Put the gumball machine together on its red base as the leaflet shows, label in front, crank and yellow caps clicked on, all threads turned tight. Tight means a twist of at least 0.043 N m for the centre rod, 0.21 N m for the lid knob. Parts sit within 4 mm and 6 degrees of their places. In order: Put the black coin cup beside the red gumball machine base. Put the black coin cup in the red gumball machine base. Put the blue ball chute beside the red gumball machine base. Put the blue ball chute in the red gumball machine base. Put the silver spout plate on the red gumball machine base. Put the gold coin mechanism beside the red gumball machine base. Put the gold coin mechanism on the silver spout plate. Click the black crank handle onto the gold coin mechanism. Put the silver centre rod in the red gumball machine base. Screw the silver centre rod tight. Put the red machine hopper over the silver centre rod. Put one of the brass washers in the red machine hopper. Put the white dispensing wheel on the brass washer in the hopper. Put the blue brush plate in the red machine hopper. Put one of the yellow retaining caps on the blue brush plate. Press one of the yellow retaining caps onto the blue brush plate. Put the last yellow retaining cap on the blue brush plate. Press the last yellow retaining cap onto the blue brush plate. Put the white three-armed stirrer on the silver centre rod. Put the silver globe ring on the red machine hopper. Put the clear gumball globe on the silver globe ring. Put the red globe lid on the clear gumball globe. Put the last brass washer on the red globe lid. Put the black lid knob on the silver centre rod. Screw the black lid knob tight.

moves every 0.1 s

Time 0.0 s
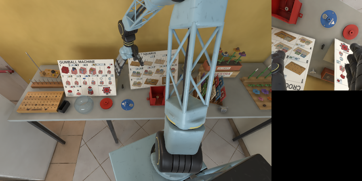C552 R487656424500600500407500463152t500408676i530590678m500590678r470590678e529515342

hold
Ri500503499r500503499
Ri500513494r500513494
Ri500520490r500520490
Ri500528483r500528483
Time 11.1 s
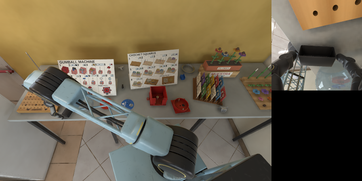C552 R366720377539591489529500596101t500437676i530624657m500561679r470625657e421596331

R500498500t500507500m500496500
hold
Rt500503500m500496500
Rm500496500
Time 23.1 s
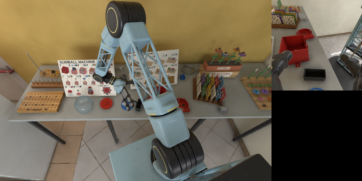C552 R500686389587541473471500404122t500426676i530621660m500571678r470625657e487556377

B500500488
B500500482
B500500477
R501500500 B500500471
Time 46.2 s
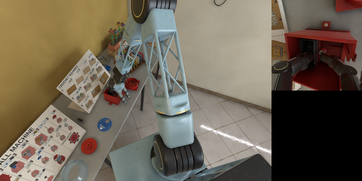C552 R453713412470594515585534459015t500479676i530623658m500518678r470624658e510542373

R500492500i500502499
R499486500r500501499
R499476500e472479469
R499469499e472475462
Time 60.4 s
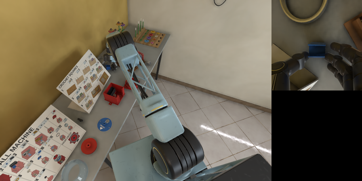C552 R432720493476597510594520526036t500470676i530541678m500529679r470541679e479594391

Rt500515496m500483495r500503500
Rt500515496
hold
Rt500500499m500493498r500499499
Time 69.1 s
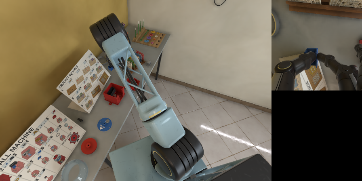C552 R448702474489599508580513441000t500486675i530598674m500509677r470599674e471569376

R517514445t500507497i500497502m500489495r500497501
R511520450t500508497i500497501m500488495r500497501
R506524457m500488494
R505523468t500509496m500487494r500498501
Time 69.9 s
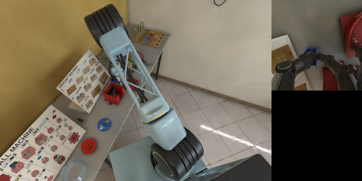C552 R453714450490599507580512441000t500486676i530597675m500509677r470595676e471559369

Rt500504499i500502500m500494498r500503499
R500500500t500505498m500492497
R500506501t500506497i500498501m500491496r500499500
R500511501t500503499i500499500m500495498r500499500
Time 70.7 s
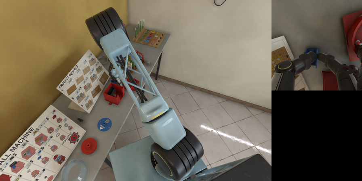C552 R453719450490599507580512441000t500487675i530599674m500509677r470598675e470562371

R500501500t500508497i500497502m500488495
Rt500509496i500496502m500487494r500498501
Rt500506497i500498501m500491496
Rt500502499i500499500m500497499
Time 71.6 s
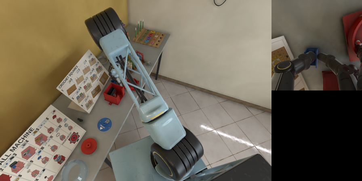C552 R453719450491599507580511441003t500485676i530599674m500511678r470597676e470562371

Rt500493500i500506497m500506500r500510494
Rt500493500i500514492m500506500r500519488
Rt500494500i500517489r500520487
R500499500t500496500i500521485r500516489
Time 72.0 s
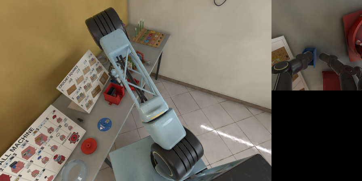C552 R453719450490599507580512441015t500479676i530611667m500517678r470612667e470562371

R500494500i500512491r500510492
R501489499i500507494r500507494
R502485499t500502500r500505496
R502483499t500503500
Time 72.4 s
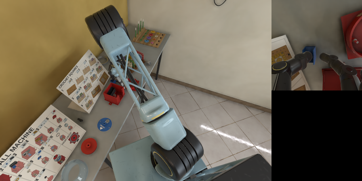C552 R453716450490599507580512441018t500477676i530623658m500517678r470623658e471560369

R502481499
R502482499t500502500
R501489499i500501500
hold
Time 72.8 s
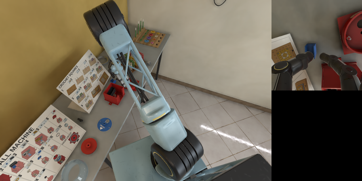C552 R454709449490599507580512441015t500479676i530625657m500517678r470625657e472555366

R500501500
hold
R500500500500498500500t500497500m500504500
R499499501500491500500t500494500m500507500
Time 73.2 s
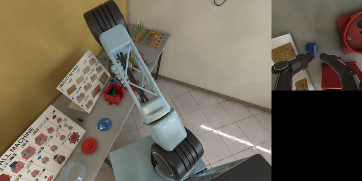C552 R454709449490599507581512442016t500479676i530625657m500518678r470625657e472555367

R498499504499482499500t500491500m500510500
R497499506499473499500t500489500m500511500
R496499507498468500500t500488500m500512500
R495498507498465501500t500489500m500510500
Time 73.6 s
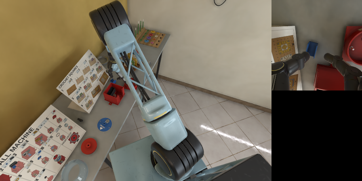C552 R453709451490599502596510473039t500468676i530625657m500530678r470625657e476557371

R495498507498464501500
R495499506499463502500
R495499507498463503500
R496498507498464504500
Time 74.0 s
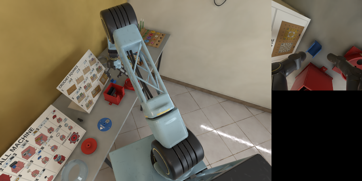C552 R451708454489599494596512525052t500461676i530625657m500536678r470625657e483560377

R496498507498464505500
R495499506499466505500
R496499506499470505500
R497499505499475505500
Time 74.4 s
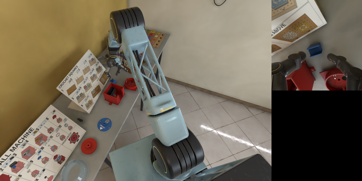C552 R449708456488598486572518567052t500461676i530625657m500537678r470625657e489565383

R498499504499480504500
R499500502500489502500
hold
hold
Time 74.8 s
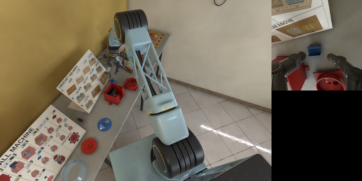C552 R448708457488598483558520579052t500461676i530625657m500537678r470625657e492567385

hold
R496507497500496500500
R491515492500492500500
R490522491499491500500
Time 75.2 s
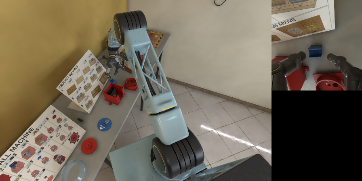C552 R446710456489598483554521582052t500461676i530625657m500537678r470625657e490569386

R493524493500494500500
R497522496
R498516497
R499509499
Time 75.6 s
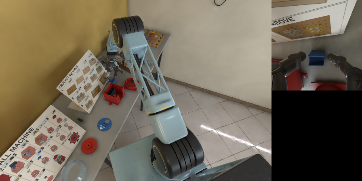C552 R445719454490598482549521585052t500461676i530625657m500537678r470625657e488574388

hold
hold
R501499499
Rt500501500m500499500
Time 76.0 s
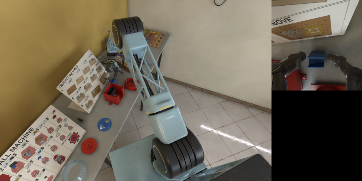C552 R444720454490598482549521585052t500461676i530625657m500537678r470625657e488575388

Rt500505500m500496500
hold
R500499500t500505500m500496500
Rt500505500m500496500
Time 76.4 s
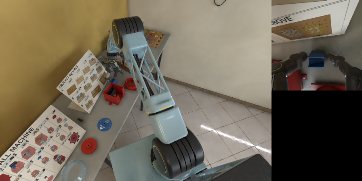C552 R445720453490598482549521584045t500465676i530625657m500533678r470625657e488574388

Rt500505500m500496500
Rt500505500m500496500
Rt500501500m500499500
Rt500503499i500498501m500495499r500498502
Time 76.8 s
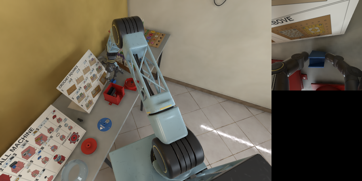C552 R445720453490598482549521584039t500468676i530625657m500531678r470625657e488574388

Rt500505498i500495505m500490497r500493506
Rt500507498i500493506m500488497
Ri500492506r500492506
Rt500507498i500492506m500489497r500492506
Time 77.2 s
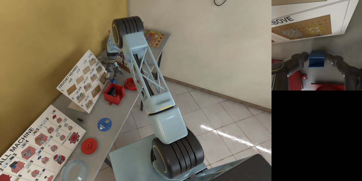C552 R445720453490598482549520584037t500469675i530618663m500529677r470618663e488574388

Ri500492506r500492506
Ri500492505r500492505
Ri500492505r500492505
Ri500492505r500492505
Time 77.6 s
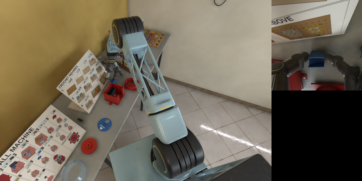C552 R445720453490598482549520584037t500470675i530608670m500529677r470608670e488574388

R500498499i500492505r500492505
R501490500i500492505r500493504
R501480500500501500500
R502467500500509499500
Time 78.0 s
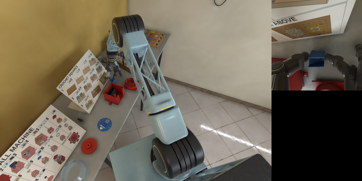C552 R445716453490598482550520584037t500470675i530599675m500529677r470599675e489572386

R504457498501519498500
R508449491502528497500i500500499m500489497r500498501
R512447482502533497500
R515451471501535498500
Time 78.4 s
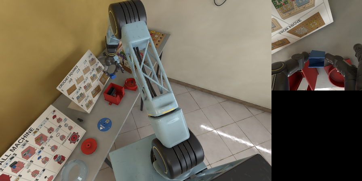C552 R448697450487599489577517562037t500470675i530597675m500529677r470598675e489554375

R518458464501535499500i500497501
R520469456501535499500
R523478448501536500500
R523492443500537501500
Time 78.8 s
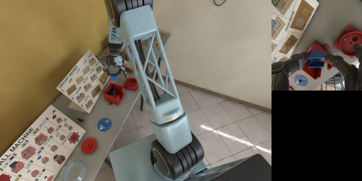C552 R455683433484599499597516516037t500470675i530595676m500529677r470597676e491532355

R523506443500537502500
R518524453499535502500
R512538466499531502500
R506547481499521502500
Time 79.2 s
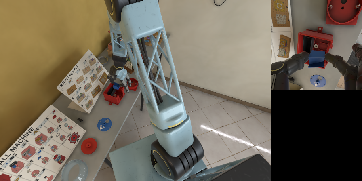C552 R463691414482598508592520467036t500470675i530595676m500529677r470597676e492526347

R503549493500509501500
R501544499
R500537500
R499523500
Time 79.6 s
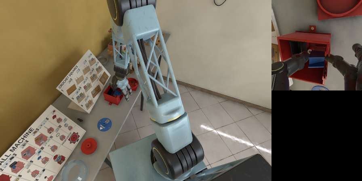C552 R464709412482598509589520459036t500470675i530595676m500529677r470597676e493536360

R500510500
hold
hold
R498503499503501497500
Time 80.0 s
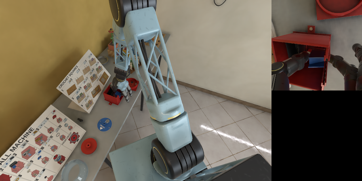C552 R464712412481598509589521459036t500470675i530595676m500529677r470597676e494538363

R496506498506501493500
R495508497507501493500
R497507497507500495500
R501505499
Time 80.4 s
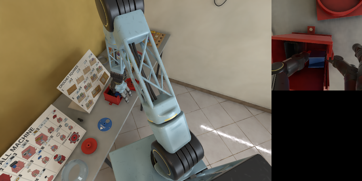C552 R463714411489598517590517460036t500470675i530595676m500529677r470597676e485539359

R500503498
R498501497
R499501497
R501501500496500502500
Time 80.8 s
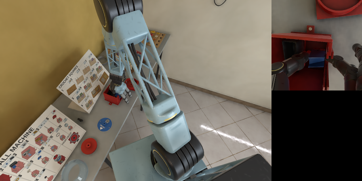C552 R462715410490598519590517460036t500470675i530595676m500529677r470597676e484539359

R501503503491500504500
R503504506489500505500
R503504505489500505500e516509517
R502502503
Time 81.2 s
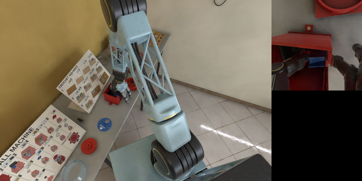C552 R463717411484599506589517458036t500470675i530595676m500529677r470597676e488542364

R501500502497500502500
hold
hold
Rt500505499m500491498
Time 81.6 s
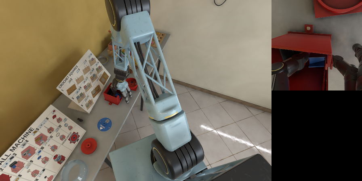C552 R463717412483598503589517458036t500470675i530595676m500529677r470597676e490542366

R501500499t500502500m500497500
Rt500499500m500501500
hold
R501498500t500499500
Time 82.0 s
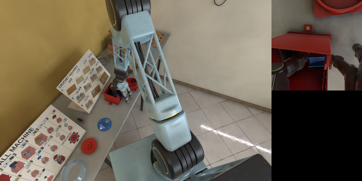C552 R463717411482598503589517458039t500469675i530595676m500531678r470597676e490542366

R501496499t500499500m500501500
R501490500t500497500m500503500
R500484500t500496500m500504500
R500472500m500503500
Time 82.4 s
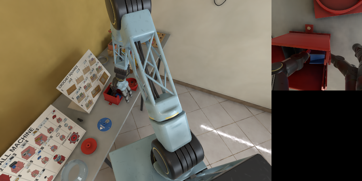C552 R463713411482598503589517458044t500466675i530595676m500533678r470597676e490539363

R500463499t500497500i500514493r500513492
R500457500t500497500i500520489m500501500r500516490
R500459500i500522486r500516490
R500474501i500515489m500501500r500515489
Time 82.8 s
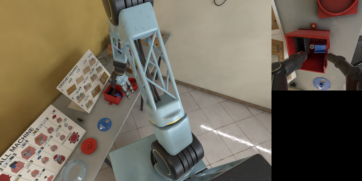C552 R463697411482598504589518458049t500463676i530613666m500535678r470611667e490529351

Ri500511491r500512491
R500500501r500509493
Ri500504497
Ri500502498
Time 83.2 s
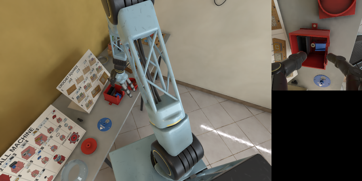C552 R463694411482598503589517458050t500462676i530624658m500535678r470624657e490528349

hold
R503499504501495499500t500501500m500498500
R508496510502487499500t500504500i500498502m500493499r500498501
R513493517504478499500t500501500i500501500m500498500r500500499
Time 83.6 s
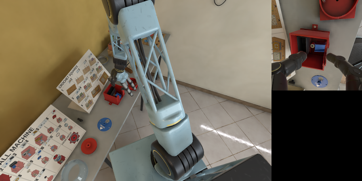C552 R465694413483599503592517465047t500463676i530624657m500534678r470623658e491528350

R518491523505470499500m500501500r500501499
R522490526506465499500
R524491528507463498500
R525492528507463498500
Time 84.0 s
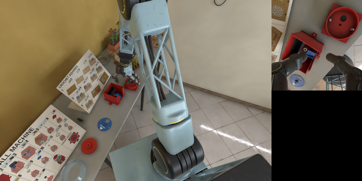C552 R473690423484599504598516513047t500464676i530625657m500534678r470625657e501528354

R525493528506463498500
R526494528506463499500
R527495527506463499500
R528496526506463498500
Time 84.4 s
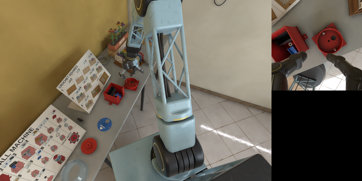C552 R484687434485599504577510563047t500464676i530625657m500534678r470625657e512530360

R527497527506463498500
R527499527506463498500
R528499526506463498500
R528500526506463498500
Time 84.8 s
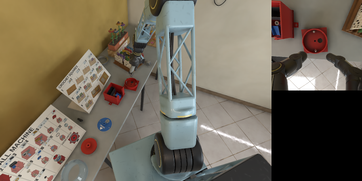C552 R495687445486599504534501594047t500464676i530625657m500534678r470625657e524533366

R528501526505462498500
R528502526505462498500e536514516
R528503526505463499500e536515515
R528503526506463499500e534516513
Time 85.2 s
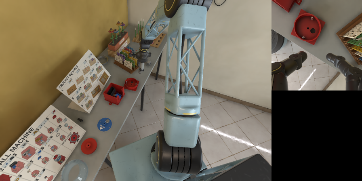C552 R507688456487599503480494598047t500464676i530625657m500534678r470625657e538539373

R527504526506463498500e531518513
R527504527506463498500
R527505527505463498500
R526506528505463498500
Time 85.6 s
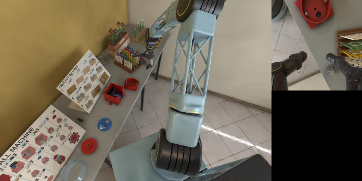C552 R518689467487599504432489573047t500464676i530625657m500534678r470625657e551547378

R525506528505462498500
R524507528505462498500
R524508529506463498500
R521509530506463498500
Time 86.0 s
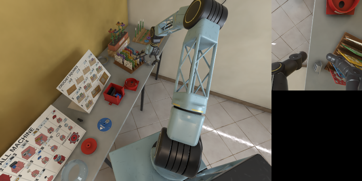C552 R528692479488599504404488526047t500464676i530625657m500534678r470625657e562559384

R519510531505463498500
R516512532505462498500
R513514533505462497500
R508516533505463497500
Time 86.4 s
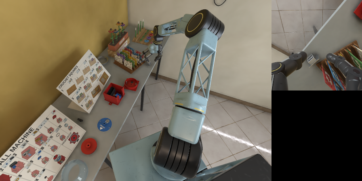C552 R536697492489599504405491471047t500464676i530625657m500534678r470625657e568574390

R503519532505463497500
R500521530505464498500
R496521527505466498500
R493519523504470498500
